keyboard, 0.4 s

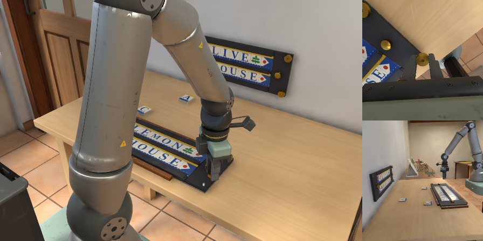R 85 578 659, 0 100 0, 27 0 -96, 23. Base. Camera 1512, 0 53 85, 100 0 0

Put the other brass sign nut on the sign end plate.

> a15 f9 w10 q30 x23
